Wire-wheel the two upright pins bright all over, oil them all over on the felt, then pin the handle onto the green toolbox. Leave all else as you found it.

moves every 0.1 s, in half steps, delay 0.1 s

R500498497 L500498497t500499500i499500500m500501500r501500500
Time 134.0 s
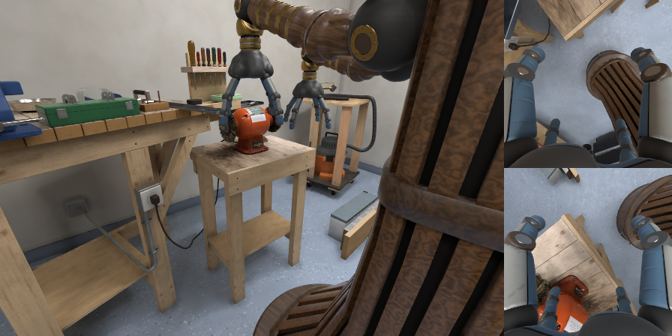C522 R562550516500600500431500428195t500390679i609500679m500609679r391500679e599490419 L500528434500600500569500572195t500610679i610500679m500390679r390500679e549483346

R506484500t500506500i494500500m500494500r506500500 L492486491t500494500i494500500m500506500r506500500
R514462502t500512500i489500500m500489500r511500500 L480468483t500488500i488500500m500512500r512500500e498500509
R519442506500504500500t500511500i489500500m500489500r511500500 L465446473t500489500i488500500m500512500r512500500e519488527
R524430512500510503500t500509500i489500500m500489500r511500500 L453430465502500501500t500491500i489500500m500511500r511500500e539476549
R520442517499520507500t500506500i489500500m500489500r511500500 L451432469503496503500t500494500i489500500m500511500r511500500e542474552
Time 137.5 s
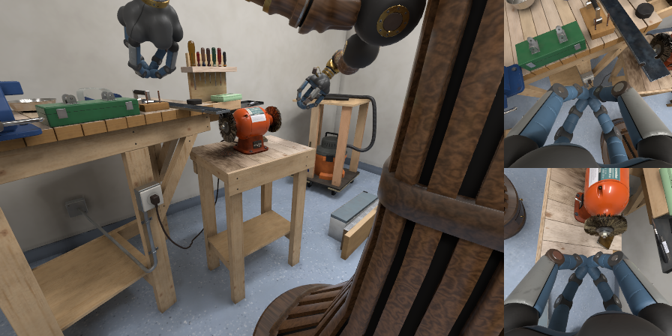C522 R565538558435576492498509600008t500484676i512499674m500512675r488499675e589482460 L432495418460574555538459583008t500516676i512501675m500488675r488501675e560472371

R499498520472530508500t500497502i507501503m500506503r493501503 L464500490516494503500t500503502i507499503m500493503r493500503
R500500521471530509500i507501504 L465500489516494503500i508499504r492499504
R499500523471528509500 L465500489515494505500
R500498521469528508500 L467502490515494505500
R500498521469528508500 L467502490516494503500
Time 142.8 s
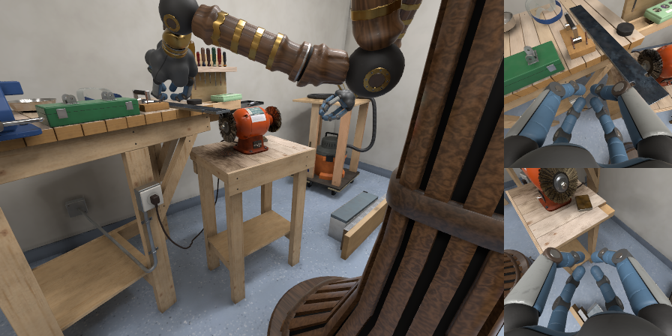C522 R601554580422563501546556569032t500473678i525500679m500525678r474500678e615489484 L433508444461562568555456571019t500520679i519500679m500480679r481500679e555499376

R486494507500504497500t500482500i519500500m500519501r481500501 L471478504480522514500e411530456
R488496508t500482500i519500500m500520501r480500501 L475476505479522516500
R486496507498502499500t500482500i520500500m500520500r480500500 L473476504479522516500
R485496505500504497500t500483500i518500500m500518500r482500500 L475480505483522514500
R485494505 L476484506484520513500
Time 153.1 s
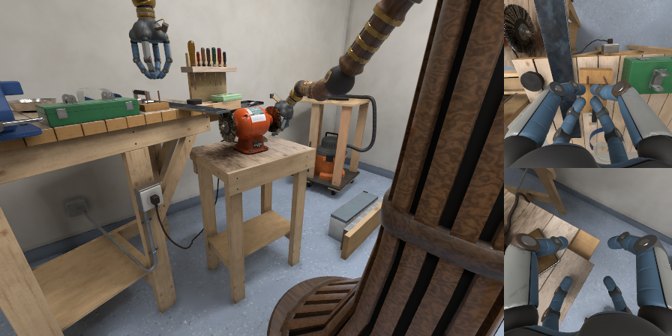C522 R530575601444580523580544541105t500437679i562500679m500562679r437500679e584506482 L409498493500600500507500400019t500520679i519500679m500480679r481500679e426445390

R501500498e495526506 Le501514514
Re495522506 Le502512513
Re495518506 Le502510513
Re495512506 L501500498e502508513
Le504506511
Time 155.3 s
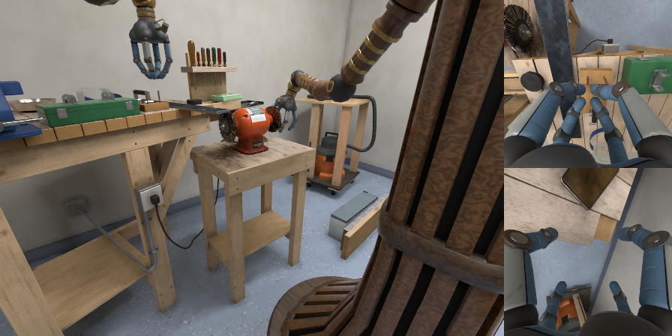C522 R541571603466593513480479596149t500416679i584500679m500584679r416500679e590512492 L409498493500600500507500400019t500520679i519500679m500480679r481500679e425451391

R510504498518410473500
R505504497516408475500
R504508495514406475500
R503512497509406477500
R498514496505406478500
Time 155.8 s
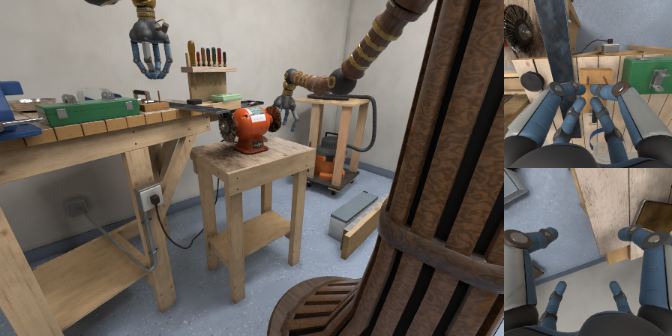C522 R544573603482598507409481537149t500416679i584500679m500584679r416500679e593506499 L409498493500600500507500400019t500520679i519500679m500480679r481500679e425451391

R497516495504406480500
R495518493500408482500
R495516493499426486500
R497510495499448492500
R498504493500474494500
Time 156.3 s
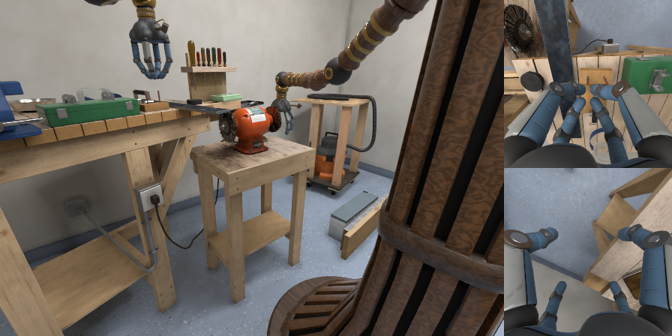C522 R543579602498600500411498454149t500416679i584500679m500584679r416500679e590496507 L409498493500600500507500400019t500520679i519500679m500480679r481500679e425451391

hold
R500496497500500500500
hold
hold
Rt500499500i501500500m500501500r499500500
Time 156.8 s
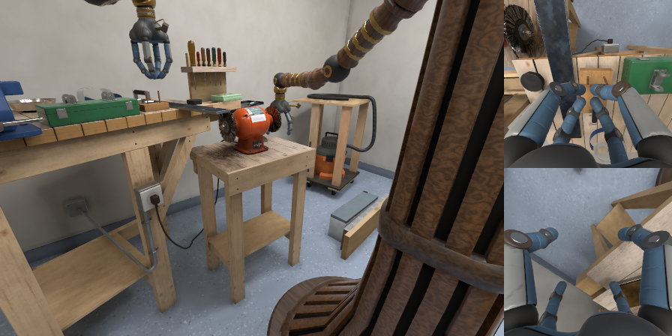C522 R543580602501600499417500444149t500416679i584500679m500584679r416500679e589494508 L409498493500600500507500400019t500520679i519500679m500480679r481500679e425451391

Rt500491499i509500499m500509499r491500499
Rt500475497i527500496m500527496r473500496
Rt500460488i543500488m500543488r457500488
Rt500458482i544500484m500544484r456500484
Rt500472484i530500486m500530486r470500486
Rt500486490m500515491r485500491
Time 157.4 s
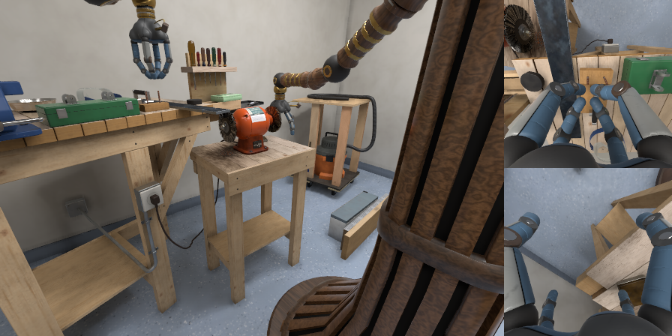C522 R543580602501600499417500444195t500377669i623500670m500623670r377500670e589494508 L409498493500600500507500400019t500520679i519500679m500480679r481500679e425451391

hold
hold
hold
R491498492
R478500486
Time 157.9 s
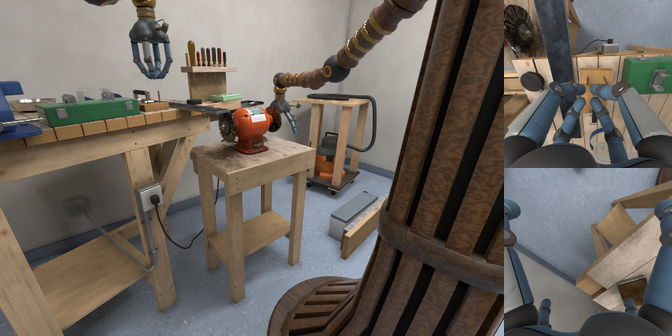C522 R543580602501600499417500444195t500363659i637500662m500637662r362500662e589494508 L409498493500600500507500400019t500520679i519500679m500480679r481500679e425451391

R462502480
R453502475
R450502473
R450502473
R450502473
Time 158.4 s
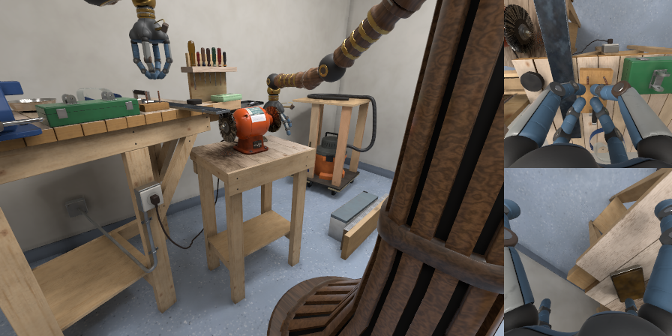C522 R532581597501600499417500444195t500363659i637500662m500637662r362500662e583494507 L409498493500600500507500400019t500520679i519500679m500480679r481500679e425451391

R453504475
R463506479
R477506483
R488508490
R495512493
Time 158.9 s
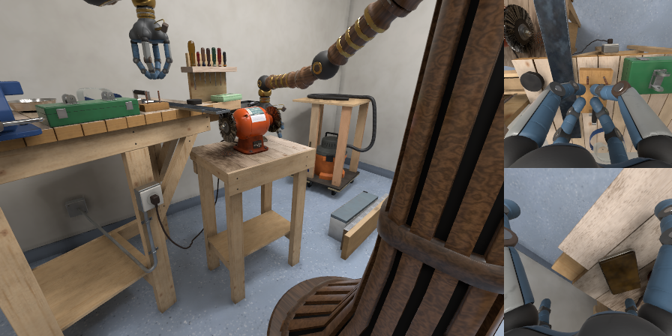C522 R520583591501600499417500444195t500363659i637500662m500637662r362500662e576491506 L409498493500600500507500400019t500520679i519500679m500480679r481500679e425451391

R501514493
R504514495
R504508495
R504504495
R504502495
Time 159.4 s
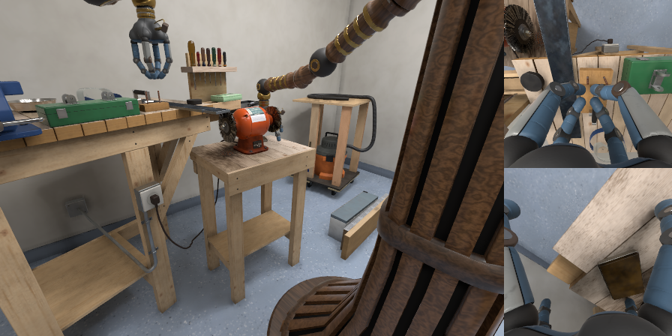C522 R519587591501600499417500444195t500363659i637500662m500637662r362500662e574489506 L409498493500600500507500400019t500520679i519500679m500480679r481500679e425451391

hold
hold
hold
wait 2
R505494494
hold
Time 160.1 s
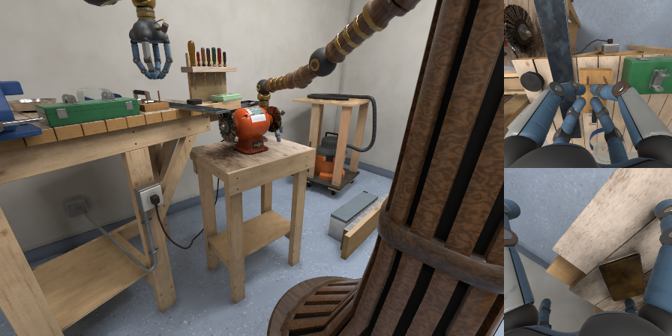C522 R519588591501600499417500444195t500363659i637500662m500637662r362500662e574488506 L409498492500600500507500400019t500520679i519500679m500480679r481500679e425451391

R505496494
hold
hold
R507496495
R508496496
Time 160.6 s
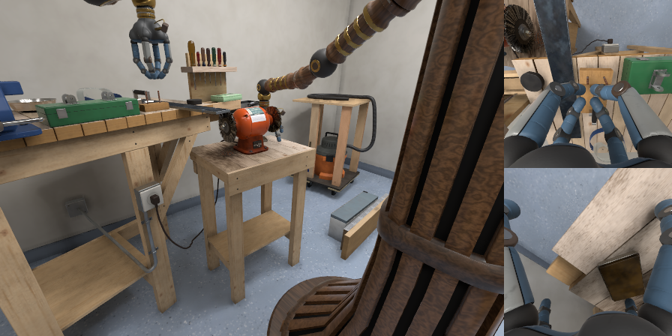C522 R520588591501600499417500444195t500363659i637500662m500637662r362500662e575489506 L409498492500600500507500400019t500520679i519500679m500480679r481500679e425451391

R513498498
R517498499
R523500498
R528498501
R531496503m500501499
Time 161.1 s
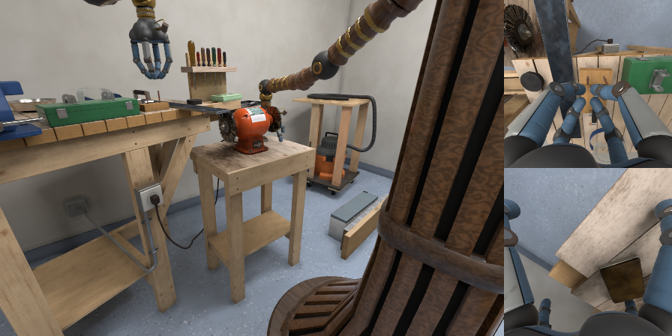C522 R523588591501600499417500444195t500363659i637500662m500637662r362500662e577492505 L409498492500600500507500400019t500520679i519500679m500480679r481500679e425451391

R531498503
R533498502m500502499
R531496503
R530498502
R531498503
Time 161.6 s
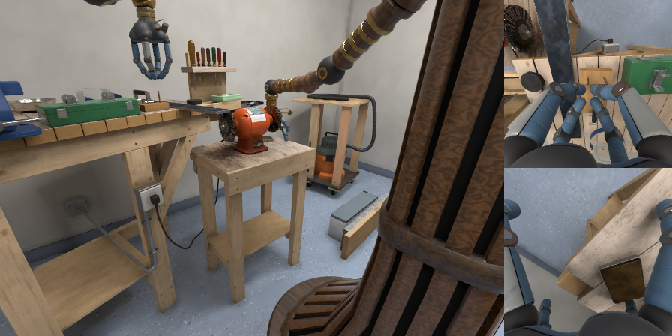C522 R531588593500600499417500444195t500363659i637500662m500639661r362500662e583496505 L409498493500600500507500400019t500520679i519500679m500480679r481500679e425451391

R531498503
R530496505m501499501
R531498503
R531498503m501498501
R523498501m500498501
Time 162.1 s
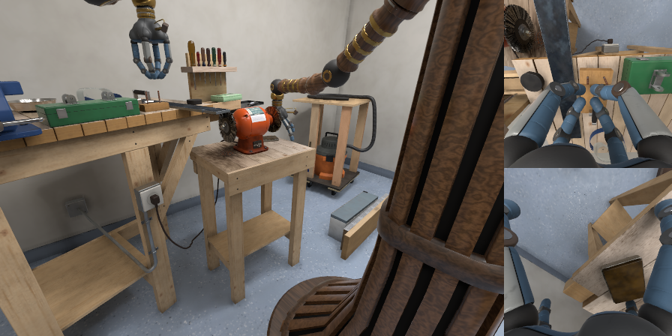C522 R539588595500600499417500444195t500363659i637500662m500640661r362500662e588499504 L409498493500600500507500400019t500520679i519500679m500480679r481500679e425451391

R517498501
Rm500498501
hold
hold
hold
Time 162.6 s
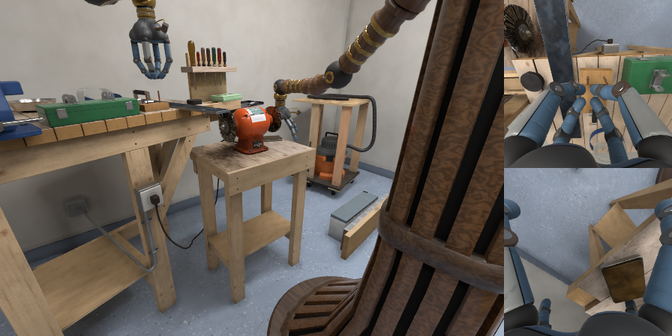C522 R543588596500600499417500444195t500363659i637500662m500637662r362500662e590500504 L409498493500600500507500400019t500520679i519500679m500480679r481500679e425451391

Rm500501500
R498496499m500501499
hold
hold
hold
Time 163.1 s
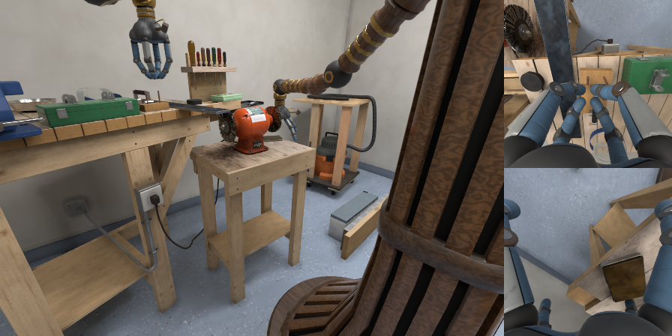C522 R542588596501600499417500444195t500363659i637500662m500636662r362500662e590500504 L409498493500600500507500400019t500520679i519500679m500480679r481500679e425451391

R500492497m500502499
R500486497
R500478497
R503474497
R513472500
R526472506
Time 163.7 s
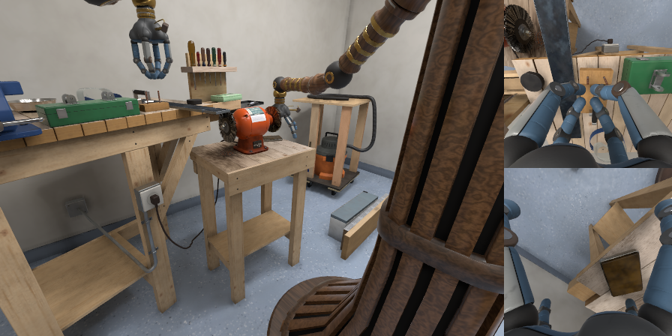C522 R542584596500600500417500444195t500363659i637500662m500638661r362500662e590501504 L409498493500600500507500400019t500520679i519500679m500480679r481500679e425451391

R542472512
R551472514
R543478511
R532484506
R516490503
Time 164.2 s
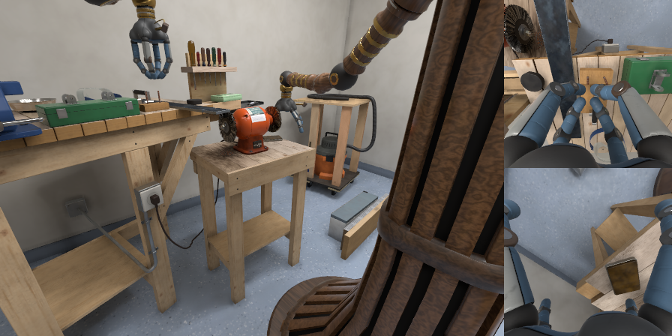C522 R552577599500600500417500444195t500363659i637500662m500638661r362500662e596502504 L409498493500600500507500400019t500520679i519500679m500480679r481500679e425451391

hold
hold
R501498496
hold
hold
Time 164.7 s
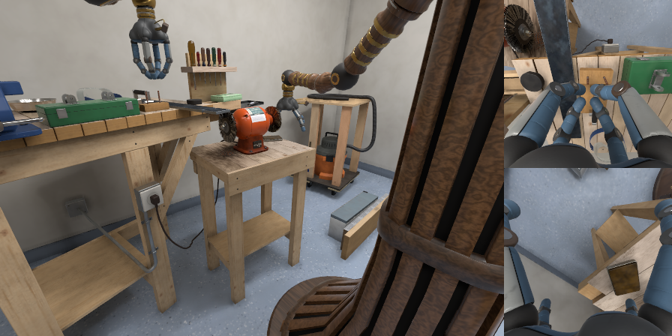C522 R554576600500600499417500444195t500363659i637500662m500638661r362500662e597502504 L409498493500600500507500400019t500520679i519500679m500480679r481500679e425451391

Rt500504504i497500503m500496503r504500503
Rt500512511i488500509m500487509r513500509
Rt500521516i478500514m500477514r522500514
Rt500523516i476500514m500475515r524500515
Ri482500509r518500510
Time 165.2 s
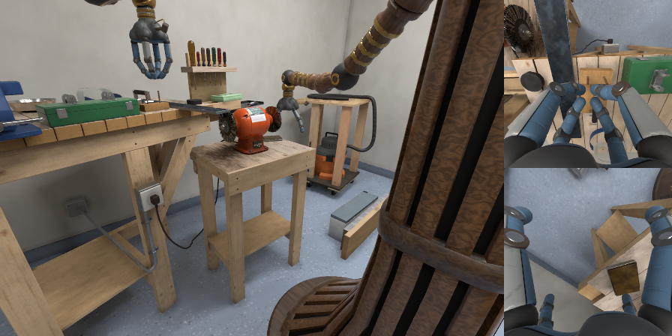C522 R554576600501600499417500444195t500378672i624500672m500623671r376500671e597502504 L409498493500600500507500400019t500520679i519500679m500480679r481500679e425451391

Ri490500505
hold
hold
R501498496500498500500t500503500i496500500m500497500r504500500
R499500492500496500500t500508500i491500500m500491500r509500500
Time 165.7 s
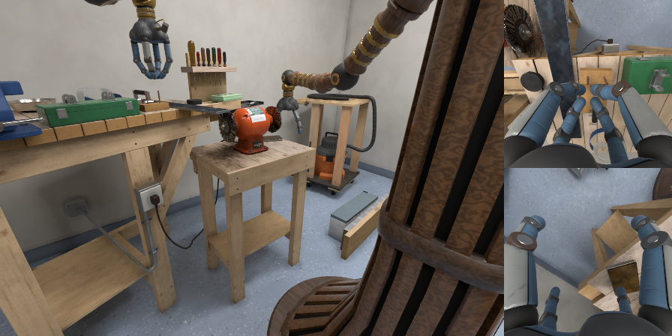C522 R554576600501600499417500444195t500390679i610500679m500610679r390500679e597502504 L409498493500600500507500400019t500520679i519500679m500480679r481500679e425451391

R500500487502494501500t500511500i488500500m500488500r512500500
R500500484502492501500t500510500i489500500m500489500r512500500
R501500483500492500500t500508500i489500500m500489500r511500500
R501500483498492499500t500506500i489500500m500489500r511500500
R500500484500492500500t500505500i489500500m500489500r511500500
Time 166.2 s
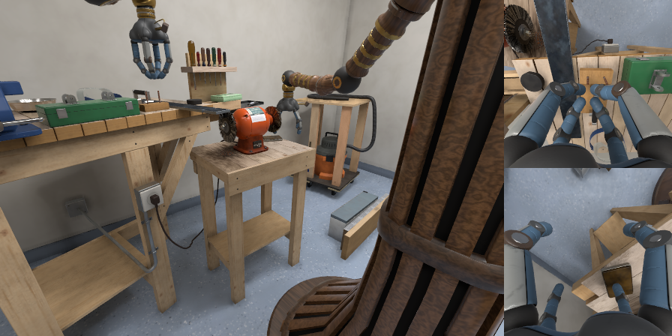C522 R554577597500600500421500439169t500405679i593500679m500594679r407500679e598505502 L409498493500600500507500400019t500520679i519500679m500480679r481500679e425451391

R500500484500492500500t500506500i489500500m500489500r511500500
R500500482500492500500t500507500i490500500m500489500r510500500
R499500483500490500500t500508500i496500500m500496500r505500500
R500502484500490500500t500509500i496500500m500496500r504500500
R500500484500492500500t500506500i500499500m500500499r501500500
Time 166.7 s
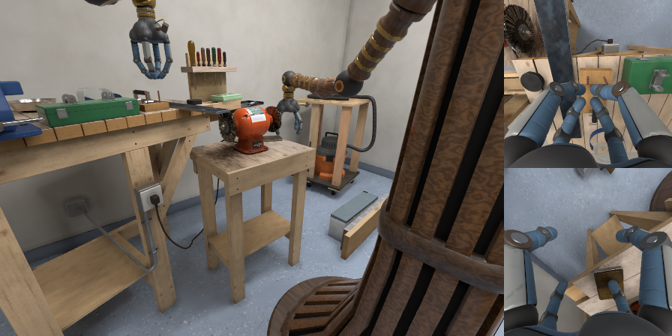C522 R554577593501600500427500432145t500415679i580500679m500580679r420500679e600508499 L409498493500600500507500400019t500520679i519500679m500480679r481500679e425451391

R501500483499492502500t500505500i486500499m500486499r514500499
R500500484499492502500t500499500i498500500m500499500r501500500
R500500484500492500500t500500499i498500500m500498500r501500500
R500500484500492500500t500502499i505500500m500505500r494500500
R501502483500492500500t500503500
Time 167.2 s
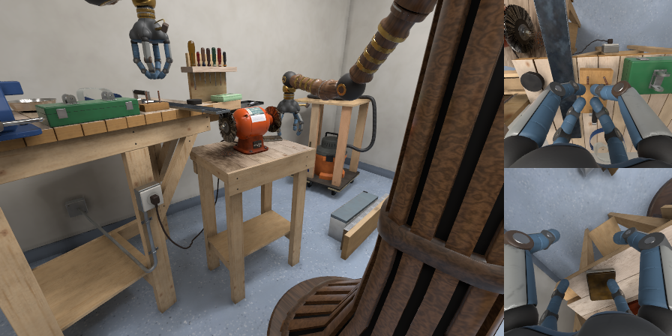C522 R554578589500600500432500426136t500419679i575500679m500575679r425500679e601511496 L409498493500600500507500400019t500520679i519500679m500480679r481500679e425451391

R501502483500492500500
R500500484500492500500
R500500484500492500500i501500500
R499502483500492500500
R499502486500492500500
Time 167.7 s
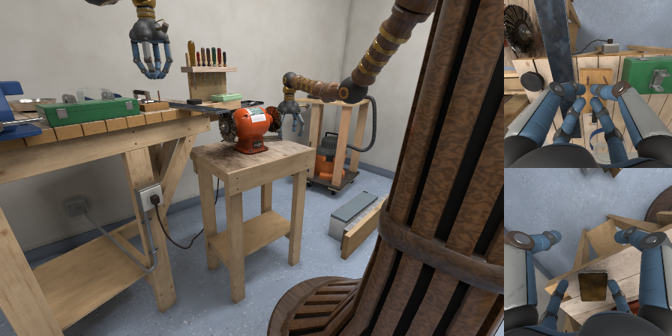C522 R554579585500600500439500421135t500422679i577500679m500577679r422500679e602514492 L409498493500600500507500400019t500520679i519500679m500480679r481500679e425451391

R499506489
R498512493500498500500
R497516495
R497516495
R498512493
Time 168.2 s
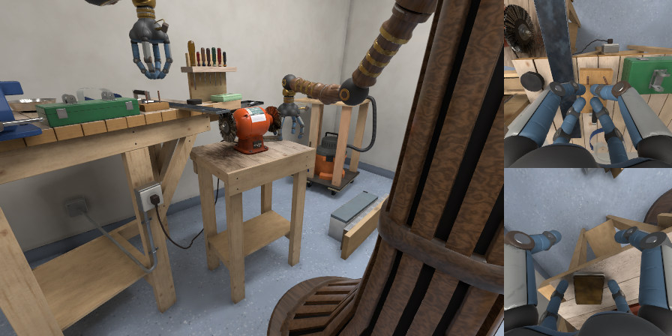C522 R553582583500600500441500419135t500422679i577500679m500577679r422500679e602516491 L409498493500600500507500400019t500520679i519500679m500480679r481500679e425451391

R498506496
R500502497
hold
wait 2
Rt500505500i494500500m500494500r506500500
Rt500511500i489500500m500488500r512500500
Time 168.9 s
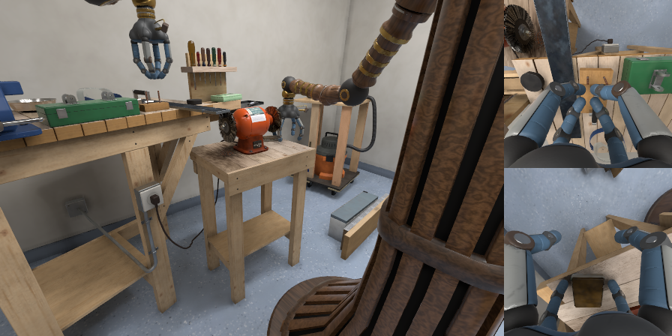C522 R552584582500600500441500419135t500422679i577500679m500577679r422500679e602516490 L409498493500600500507500400019t500520679i519500679m500480679r481500679e425451391

Rt500511500i488500500m500488500r512500500
Rt500511500i489500500m500489500r511500500
Rt500502500i496500500m500496500r504500500
Rt500506499i490500499m500490499r510500499
Rt500509498i485500497m499484497r516500497
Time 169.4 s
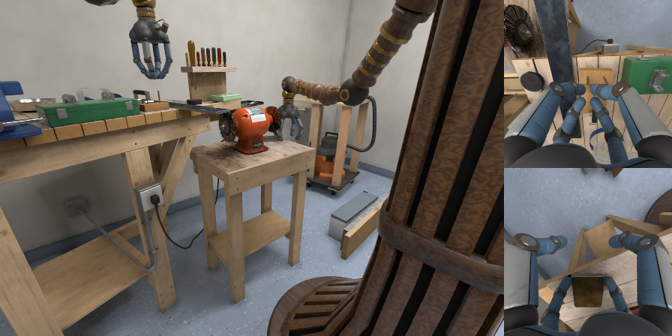C522 R552584582500600500441500419109t500436679i564500679m501565679r435500679e602516490 L409498493500600500507500400019t500520679i519500679m500480679r481500679e425451391

Rt500511498i483500497m499482497r518500497
Rt500499501i504500501m498501501r500502501
Rt500495501m495504501r497505501
Rm494506501r495506501
Rm495503500r497505500
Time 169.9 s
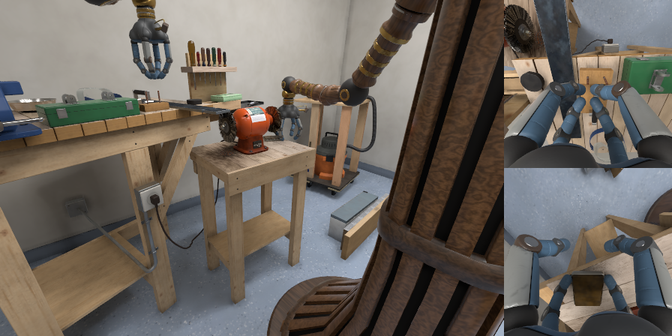C522 R552584582500600500441500419101t500440679i557500678m503561679r439497679e602516490 L409498493500600500507500400019t500520679i519500679m500480679r481500679e425451391

hold
Rm497500500
Rm498499500r502502500
Rm498498500
R502498494m499497500r503502500
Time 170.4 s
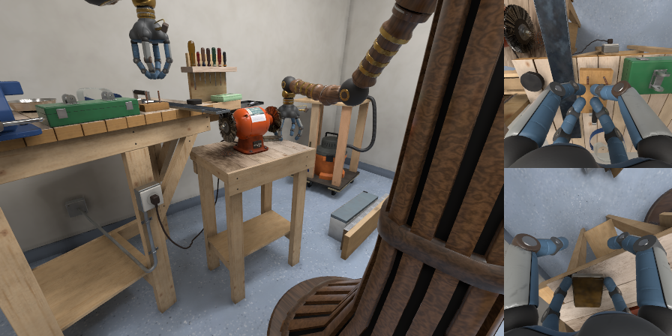C522 R552584582500600500441500419107t500438679i562500679m499565679r435501679e602516490 L409498493500600500507500400019t500520679i519500679m500480679r481500679e425451391

R506498490500502500500r504502500
R513498482500506500500m499496500
R520498470500508500500r505501500
R524498463500510500500m500495500
R524500463500510500500r505501499
